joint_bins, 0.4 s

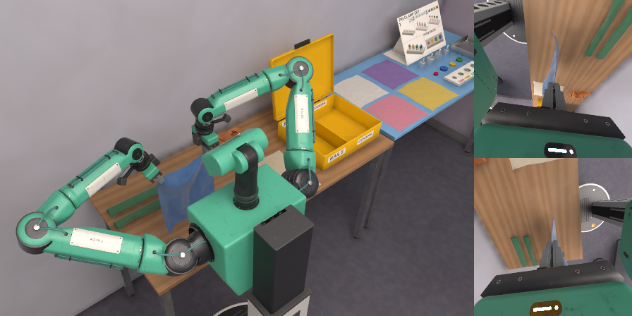R joints 138 31 -108 120 130 -80 -11, 403 -86 373, 0 -1 -100, -100 1 0, 2. L joints 126 53 -98 128 127 -69 -17, 400 119 373, 1 -43 -90, 100 0 1, 2. Torso joints 619. Base. Camera -689 591 1519, 59 -44 -67, -61 -79 -1

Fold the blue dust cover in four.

128 128 128 128 128 128 128 1 128 128 128 128 128 128 128 0 128 128 128 128
